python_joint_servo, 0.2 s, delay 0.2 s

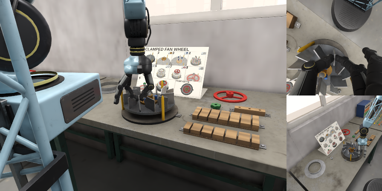R joints 40 29 26 138 -33 20 -96, 462 -114 119, -1 3 -100, -35 94 3, 0, tips 0 -11 175, 30 94 176, 0 10 177, -30 94 176. Torso joints 609. Base. Camera -235 -378 400, 88 31 -35, 31 -95 -6
arm.servo_j([0.696, 0.499, 0.450, 2.415, -0.569, 0.343, -1.680])
arm.gripper.move(0.000)
arm.move_thumb(0.000, -0.011, 0.175)
arm.move_index(0.030, 0.094, 0.176)
arm.move_middle(0.000, 0.010, 0.177)
arm.move_ring(-0.030, 0.094, 0.176)
torso.move(0.609)
base.move(0.000, 0.000, 0.000)

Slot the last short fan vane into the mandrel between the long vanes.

arm.servo_j([0.677, 0.513, 0.429, 2.413, -0.583, 0.329, -1.666])
arm.move_thumb(0.000, 0.007, 0.165)
arm.move_middle(0.000, -0.020, 0.161)
